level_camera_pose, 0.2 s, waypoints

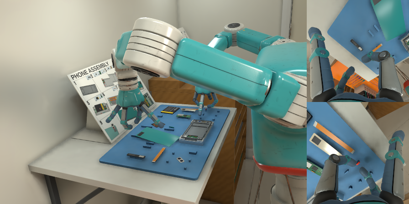R 194 454 1145, 2 100 4, 91 0 -41, 14, tips 0 -14 111, 92 0 112, 0 14 111, -96 0 108. L -94 355 787, 1 100 0, 42 0 91, 26, tips 0 20 111, 94 0 110, 0 -20 111, -96 0 109. Base. Camera 480, -3 33 94, 100 9 0
R549613536502600504591500459014t500500500i500500500m500500500r500500500 L477589447501600500542500591026t500500500i500500500m500500500r500500500 B500500500

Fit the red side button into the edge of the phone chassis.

R549615536502600504591500459014i504500496r499500500 L477589447500600499542500591026i502500498r501500500
